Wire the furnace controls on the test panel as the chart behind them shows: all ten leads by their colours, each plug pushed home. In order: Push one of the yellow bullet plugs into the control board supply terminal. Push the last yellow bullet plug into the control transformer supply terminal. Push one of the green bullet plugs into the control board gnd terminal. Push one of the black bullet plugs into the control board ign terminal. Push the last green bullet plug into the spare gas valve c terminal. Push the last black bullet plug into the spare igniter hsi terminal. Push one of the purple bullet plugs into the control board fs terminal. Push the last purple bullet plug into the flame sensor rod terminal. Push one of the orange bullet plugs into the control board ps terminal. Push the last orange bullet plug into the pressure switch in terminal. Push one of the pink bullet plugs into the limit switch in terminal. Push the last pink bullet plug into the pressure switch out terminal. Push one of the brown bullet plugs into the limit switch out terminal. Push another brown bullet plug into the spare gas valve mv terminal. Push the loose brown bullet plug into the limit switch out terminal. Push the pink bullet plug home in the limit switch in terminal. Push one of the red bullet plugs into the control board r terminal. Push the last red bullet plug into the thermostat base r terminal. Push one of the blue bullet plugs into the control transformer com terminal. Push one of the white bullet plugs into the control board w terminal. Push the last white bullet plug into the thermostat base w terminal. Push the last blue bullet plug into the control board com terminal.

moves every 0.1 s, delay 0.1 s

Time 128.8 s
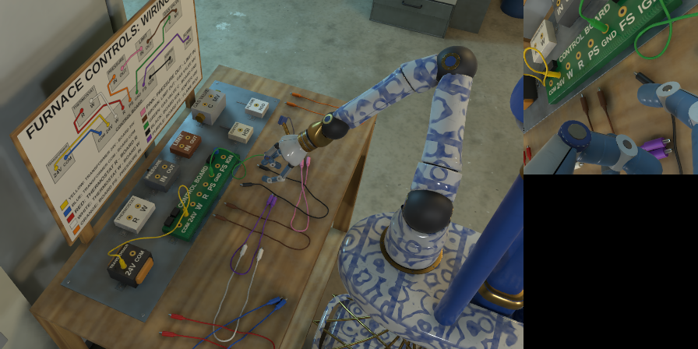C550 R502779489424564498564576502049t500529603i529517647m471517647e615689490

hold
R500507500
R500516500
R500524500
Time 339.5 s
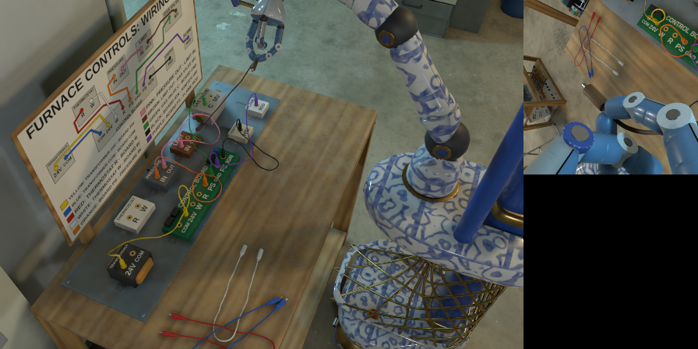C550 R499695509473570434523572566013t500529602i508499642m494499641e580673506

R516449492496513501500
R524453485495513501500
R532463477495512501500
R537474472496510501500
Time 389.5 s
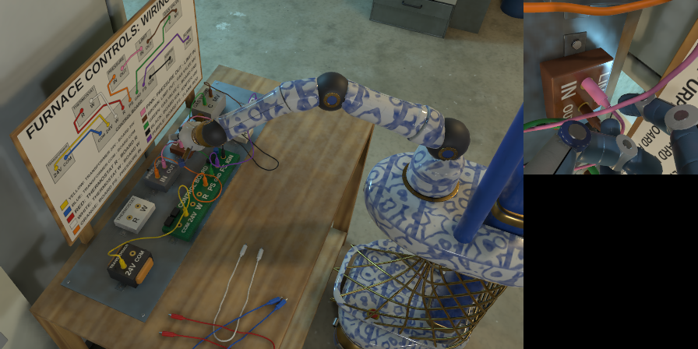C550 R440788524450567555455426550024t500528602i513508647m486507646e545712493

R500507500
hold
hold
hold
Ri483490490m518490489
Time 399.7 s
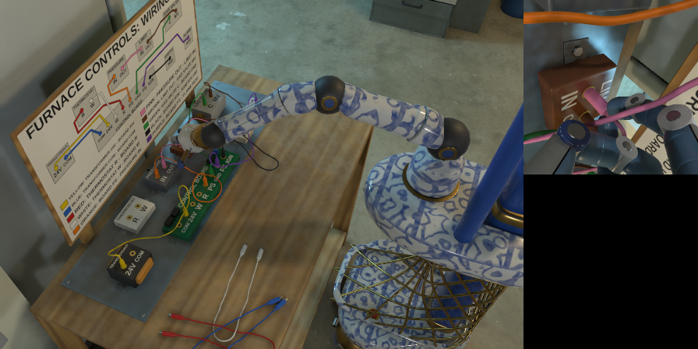C550 R439790524450567555455426549015t500529602i508500642m491501644e544715494

Ri479497486m521495487
Rm521496487
Ri480498487
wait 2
R500503498
R500504497
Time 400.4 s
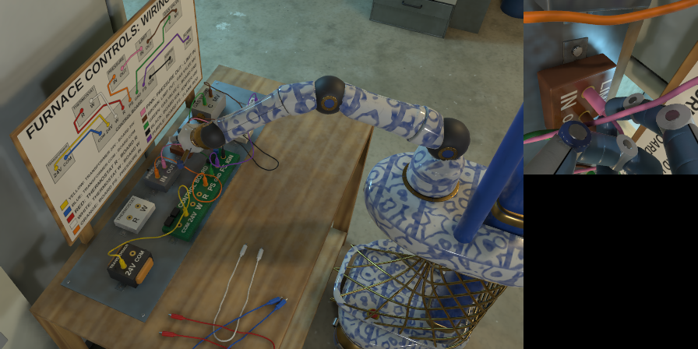C550 R438790524450567555455426549014t500529602i507499642m491501644e544715494

R500507497
R501509497
R501510497
R501510498
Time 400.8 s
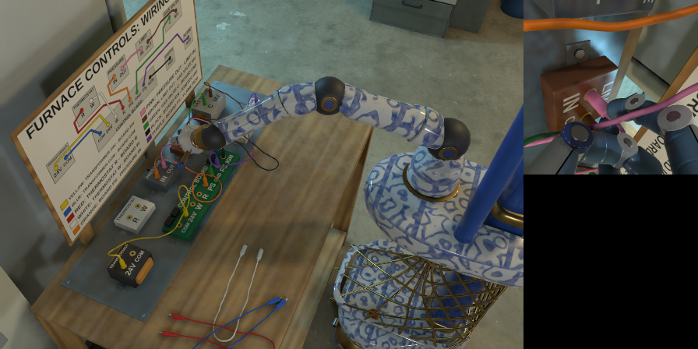C550 R439791524450566555455425549015t500529602i507502642m491504644e544715493

hold
hold
R499505500
R498501500
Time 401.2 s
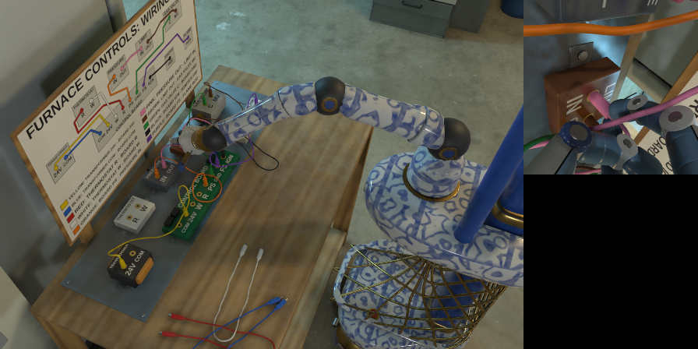C550 R439791524449566555456425549016t500529602i507503642m491507645e544715493

R498496501
R499493500
R500493500
R500495499
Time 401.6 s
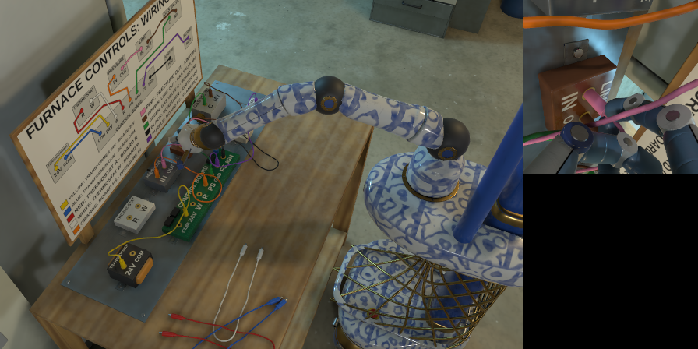C550 R438790524450567555455426549014t500528602i506499641m490502644e544715494

hold
hold
Ri505504503m503501497
Ri514508504m491505499
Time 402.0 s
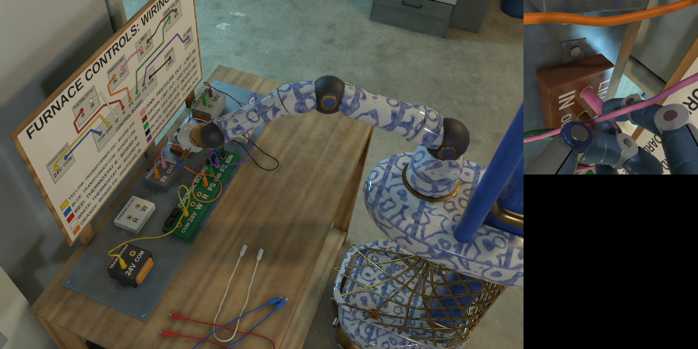C550 R438789524450567555455426549014t500529602i505498640m490500644e544715494

Rm491506499
Ri514508503m491505498
Ri504504503m497504502
Ri498502502m502502503
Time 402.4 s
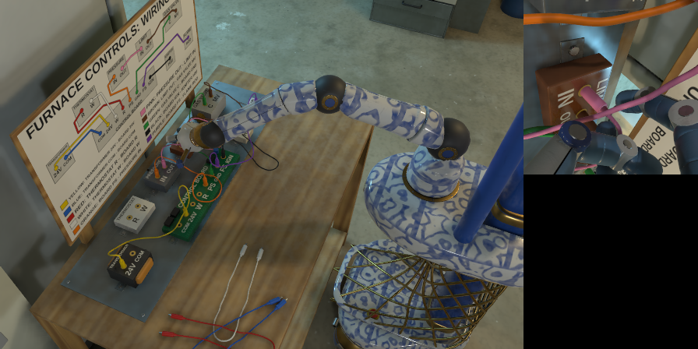C550 R438789524450567555455426549028t500529602i518505644m482505643e544714494

Rt500500499i494501501m506501503
Rm505500502
Ri496500500m503500501
hold
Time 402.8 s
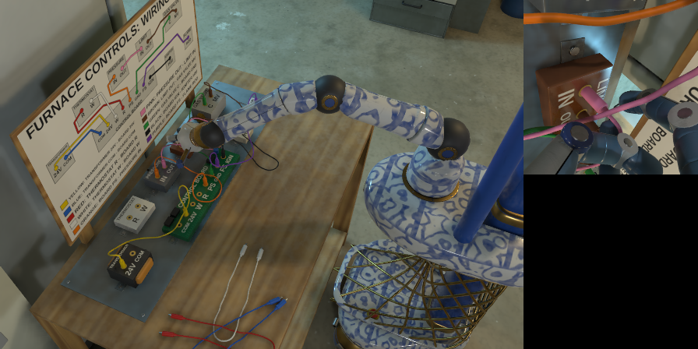C550 R438789524450567555455426549026t500529602i515508646m485508646e544715494

hold
R501491499t500500501
R504480496
R509469491e510474494
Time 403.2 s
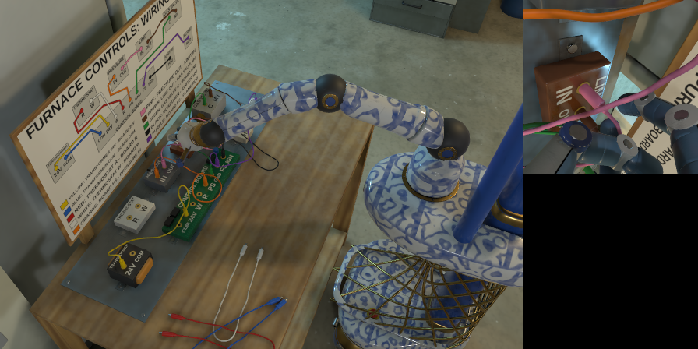C550 R439787523450567555455426549024t500529602i513507646m486507646e545714494

R514463486498502502500
R521464478490509510500
R527469473481517517500
R529476472476522522500
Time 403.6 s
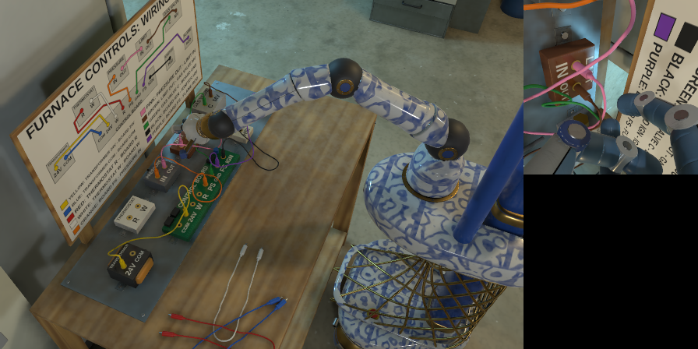C550 R446772516447567553467427560024t500529602i513507646m486508646e551699491

R527483473473524523500
R526488475471525523500
R527490475471525522500
R528493474470525521500
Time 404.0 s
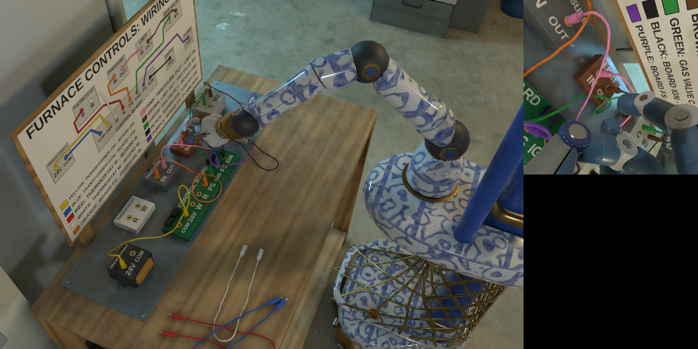C550 R457765505441567545515454588024t500529602i513507646m486508646e562684487

R529496474470524520500
R529499475469524519500
R529501476468524518500
R529503476468524517500
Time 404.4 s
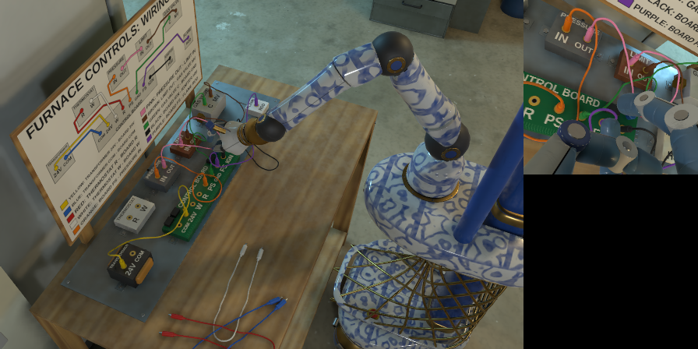C550 R469763493435567536553505585024t500529602i513507646m486508646e573674482

R530504476467525516500
R530505476466525516500
R530506477466524515500
R529507478467523513500
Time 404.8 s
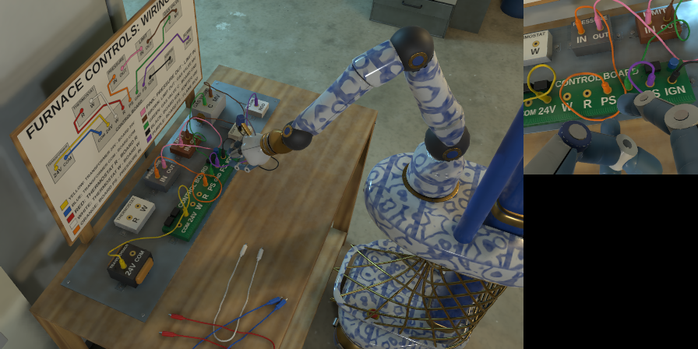C550 R482765483430566527569554547024t500529602i513507646m486508646e582668479

R527508479468522511500
R526508480472519509500
R525507481477515507500
R523507482485510505500
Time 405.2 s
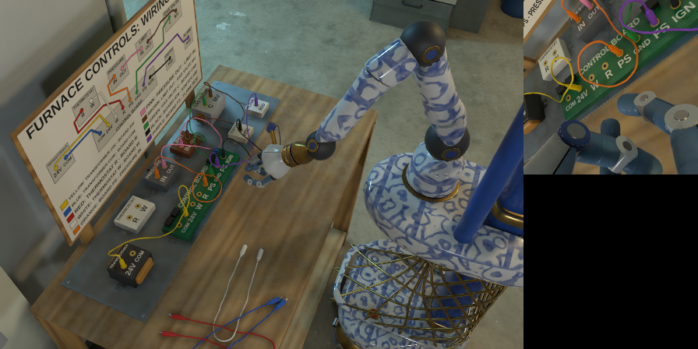C550 R493768473426565520566575498024t500529602i513507646m486508646e588665480

R518506485492505502500
R510503492
R504501498499501500500
hold
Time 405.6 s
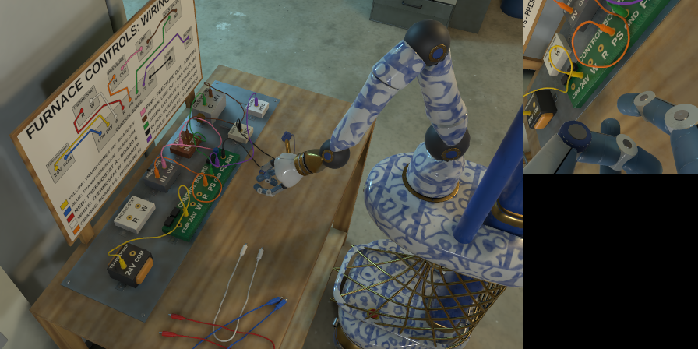C550 R500770468425564518562577485024t500529602i513507646m486508646e590664479

hold
hold
B500503500
B500508500
R499500499 B500514500
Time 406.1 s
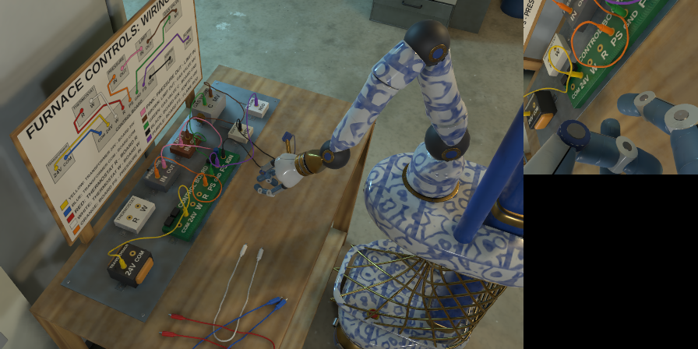C550 R500770468425564518562577485024t500529602i513507646m486508646e590664479

B500520500
B499527500
B499532500
B499536500
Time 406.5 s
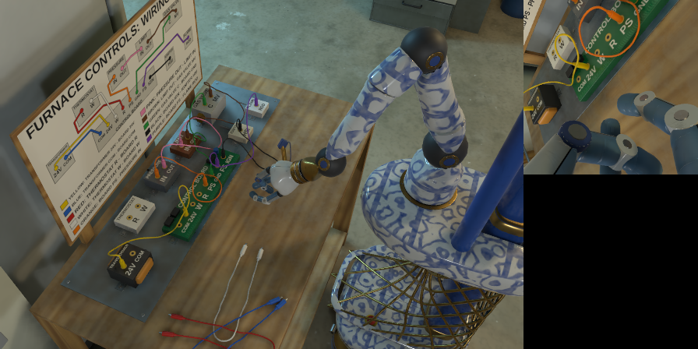C550 R496770460425564518562577485024t500529602i513507646m486508646e586664471

B500540500
B500544500
B499547500
B499549500
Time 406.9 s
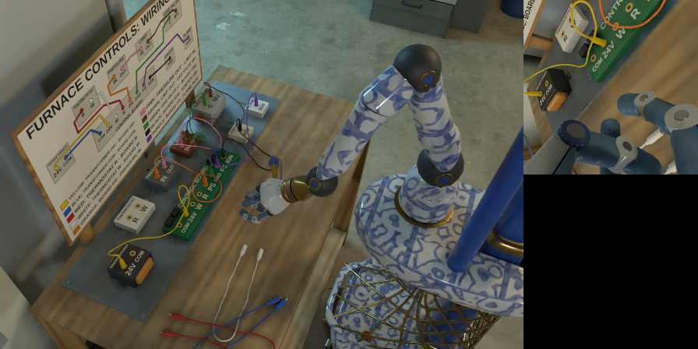C550 R490770445425564518562577485024t500529602i513507646m486508646e579664455

B499551500
B499552500
B499551500
B499550500
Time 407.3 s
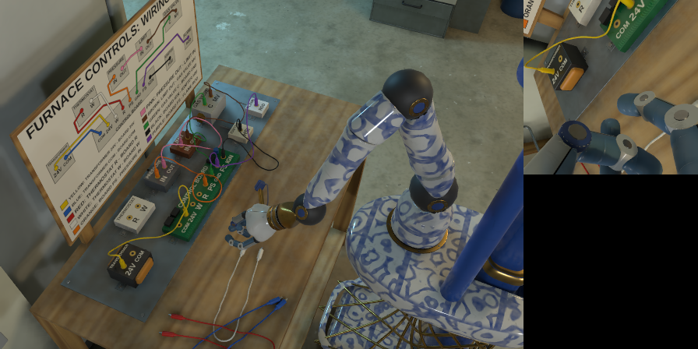C550 R481770425425564518562577485024t500529602i513507646m486508646e571664435

B499548500
B499546500
B499543500
B500539500
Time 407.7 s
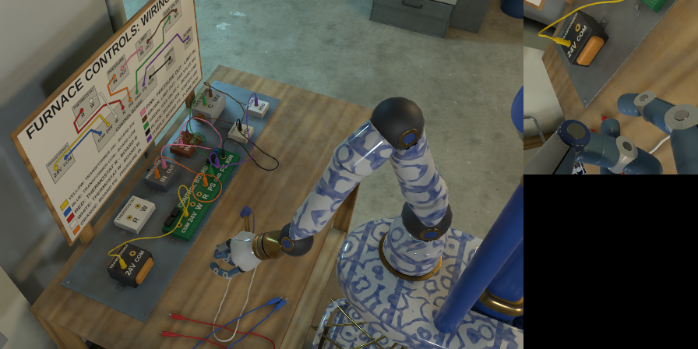C550 R473770405425564518562577485024t500529602i513507646m486508646e563664416

B500535500
B499529500
B499524500
B500519500
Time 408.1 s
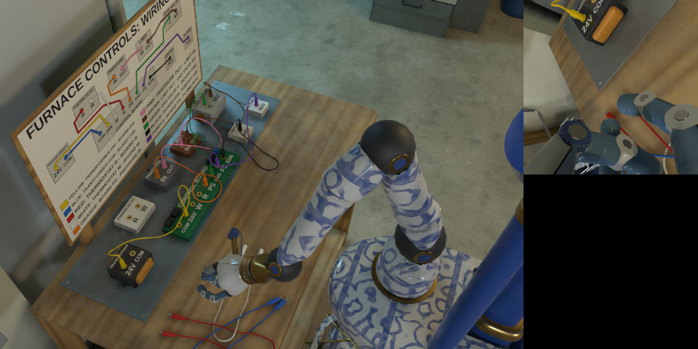C550 R467770391426564518562577485024t500529602i513507646m486508646e557664402

B500512500
B500506500
hold
hold
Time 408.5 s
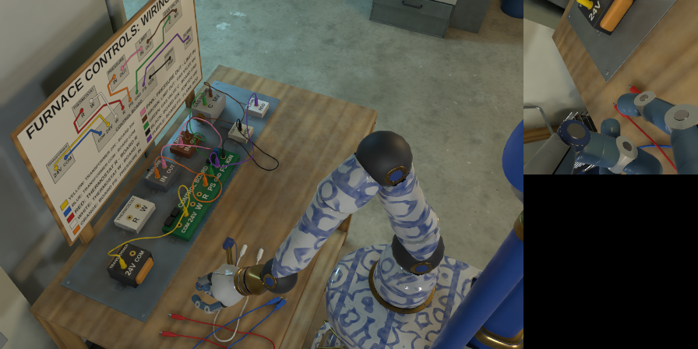C550 R465770386425564518562577485024t500529602i513507646m486508646e555664397

hold
hold
R500509500
R499519499
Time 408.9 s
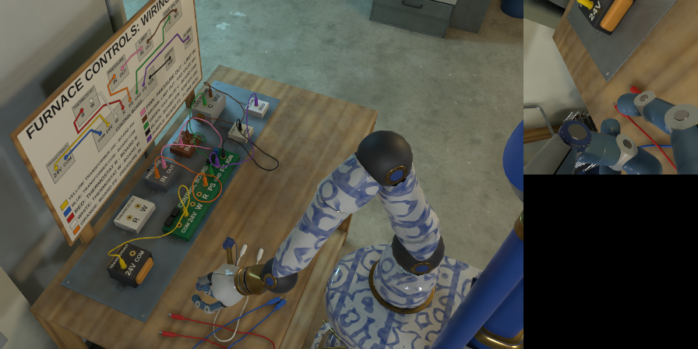C550 R465770386425564518562577485024t500529602i513507646m486508646e555664397

R498530499
R497538499
R497539499
R498535499
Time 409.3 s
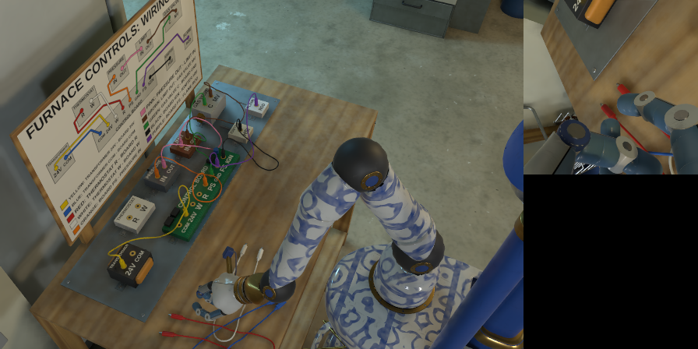C550 R464782386426564518562577485024t500529602i513507646m486508646e543671397

R500526499
R500518499
R500509499
R500503500
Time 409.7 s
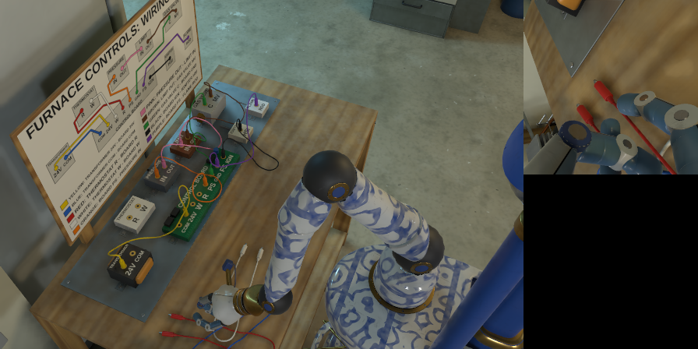C550 R463794385426564518562577485024t500529602i513507646m486508646e532679398

hold
hold
R492502499
R485505497500499500500
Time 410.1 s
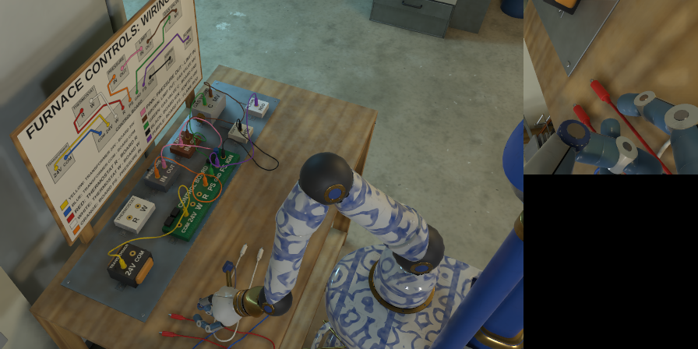C550 R463795385425564518562577485024t500529602i513507646m486508646e531680398

R481511497
R482514497
R488514497
R494511498
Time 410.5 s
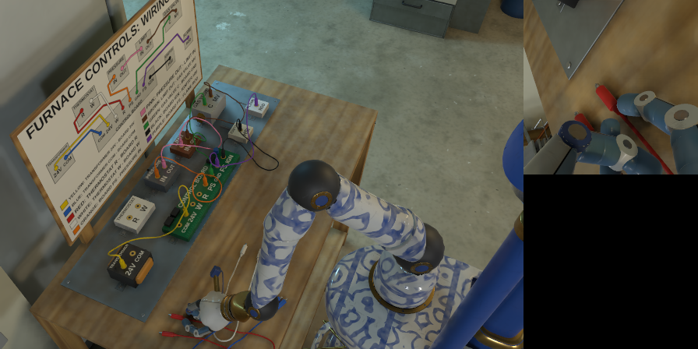C550 R455800384425564517563577485024t500529602i513507646m486508646e526685398

R498506500
Ri500502501m500502501
Ri501504502m500504502
Ri501507503m500507503
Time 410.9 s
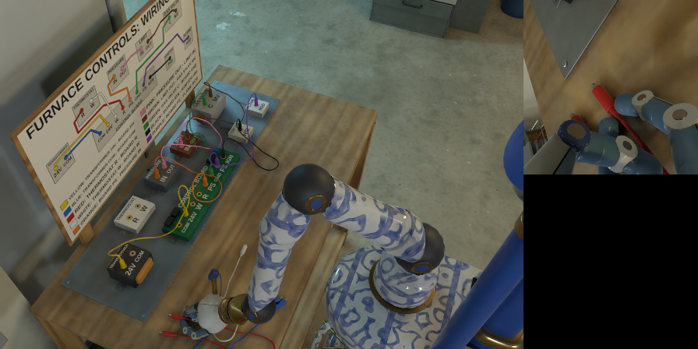C550 R455802384425564517562577485022t500529602i513505646m487505646e524687397

Ri490499499m511499499
Ri480492488m520492488
hold
Ri486496490m514496490
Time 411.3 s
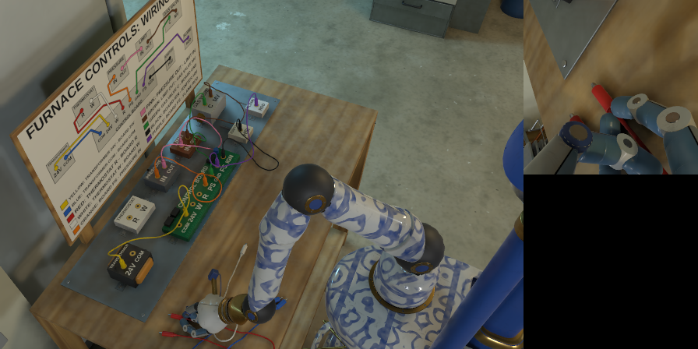C550 R454802384425564517562577485015t500529602i508503645m492503645e524688397

Ri487500493m512501493
hold
Ri488501494
hold
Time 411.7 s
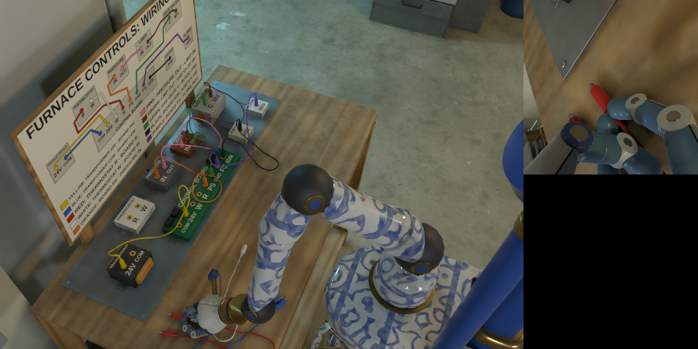C550 R454802384425564517562577485014t500529602i508502644m492502644e524688398

hold
hold
hold
hold
R500500499
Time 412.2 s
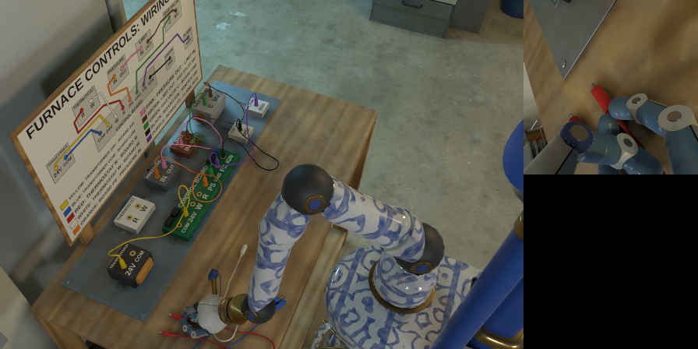C550 R454802384425564517562577485015t500529602i508503644m492503644e524688398

hold
hold
hold
R500492500
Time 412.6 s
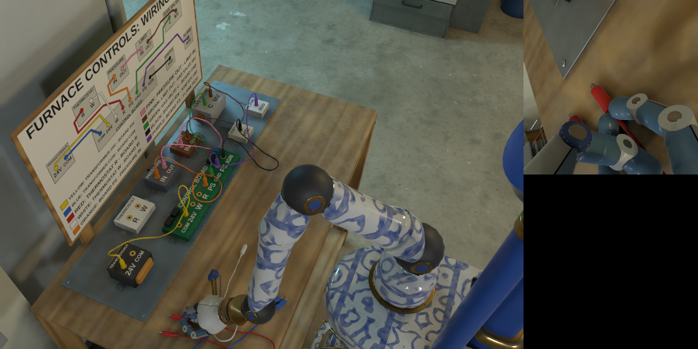C550 R454802383425564517562577485015t500529602i508503644m492503644e524688397

R500484500
R501476500
R500470500
R500467500
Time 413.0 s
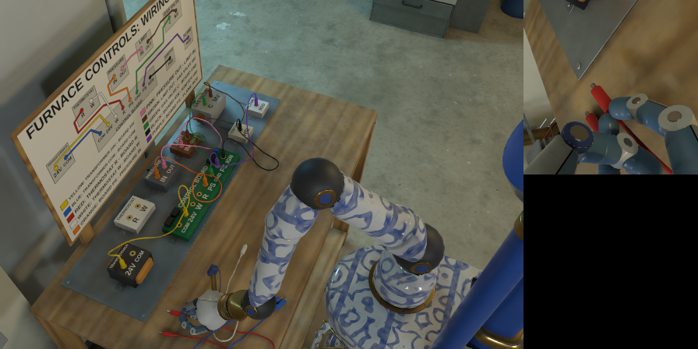C550 R455795383425564517562577485015t500529602i508503644m492503644e528683397

R500470500
R500482500
hold
hold
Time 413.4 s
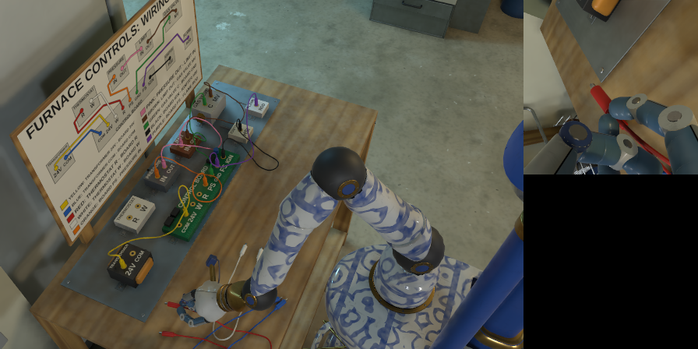C550 R455785383425564517562577485015t500529602i508503644m492503644e536675397

hold
Ri491497496m509497496
Rt500500499i483492488m516493488
hold
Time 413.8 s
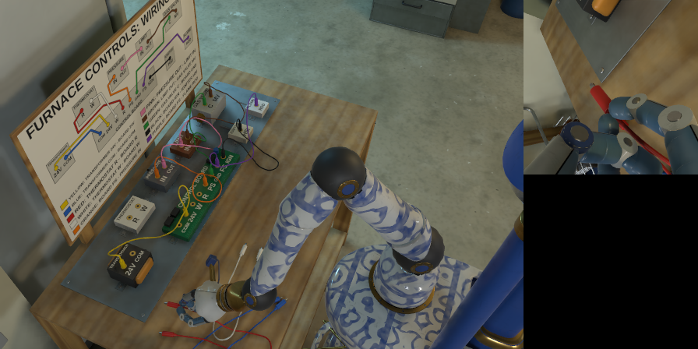C550 R455785383425564517562577485015t500529602i508502644m492502644e537675397

Ri484494489
Ri485498491m516498491
hold
Rt500500501i485500492m515500492
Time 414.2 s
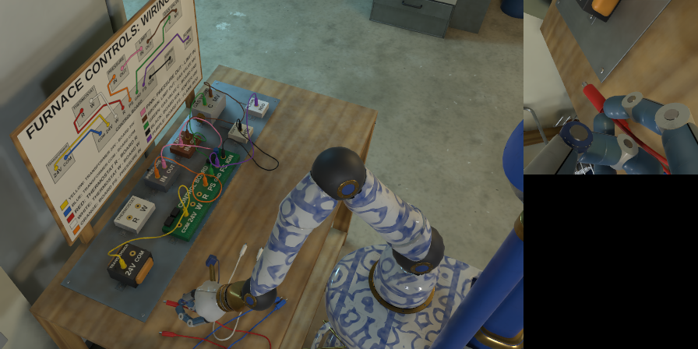C550 R455785383425564517562577485014t500529601i508498642m492498642e536675397

hold
hold
R500486502
R500471503500499500500
R502459505
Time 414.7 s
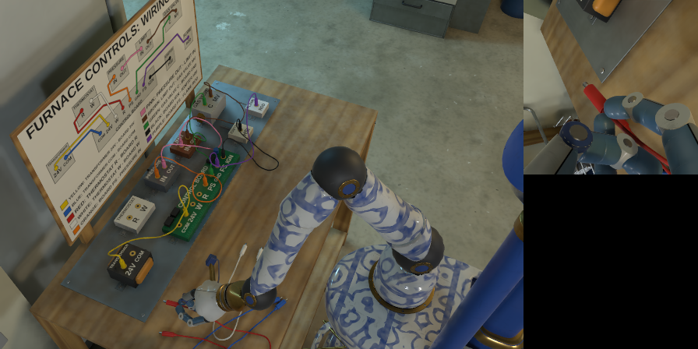C550 R454783384425564517562577485014t500529602i507498642m492498642e538674397

R502453506500498500500
R501449507500497500500
R502447508500496500500
R503447509500496500500
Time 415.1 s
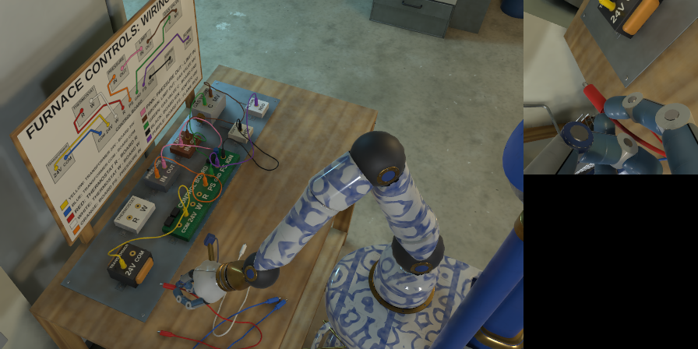C550 R455763386425564515563577487014t500529602i507499642m492499642e555664398

R503447509500497500500
R502447509500497501500
R503447510500496501500
R504447511500496500500
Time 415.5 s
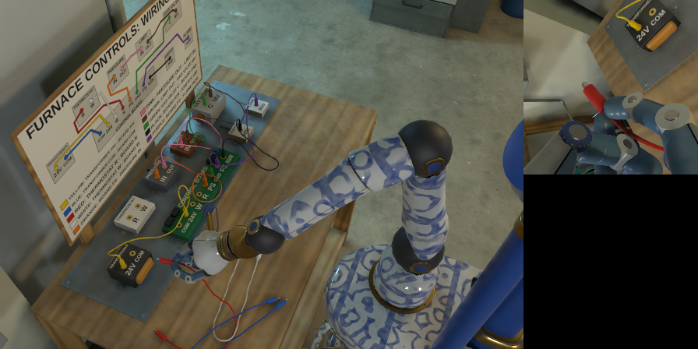C550 R457740390423563511563577491014t500529602i507499642m492499642e572659398

R504449510500496500500
R504457508500496500500
R503465507500497500500
R503469506500498500500
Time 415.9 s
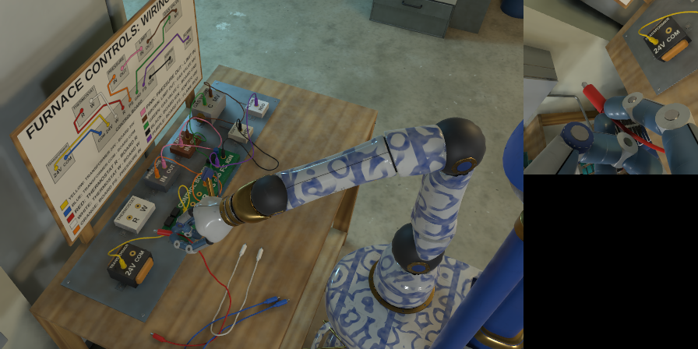C550 R458719394423563507563578494014t500529602i507499642m492499642e585657398

R503468506500498500500
R504467507500497501500
R504468507500497501500
R504464509500498500500
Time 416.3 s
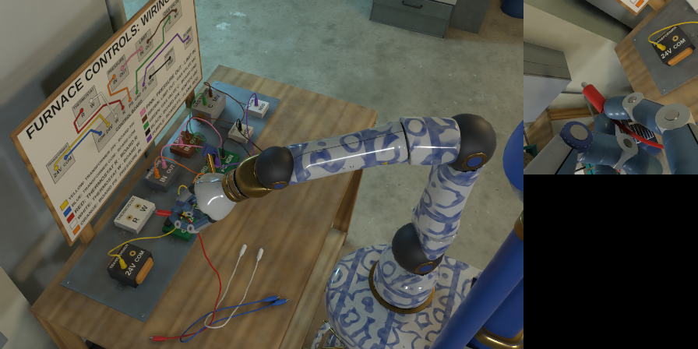C550 R460705396422562504562578497014t500529602i507499642m492499642e589657401

R505455511501497500500
R506450513501496500500
R507450513500497501500
R506454511500498501500
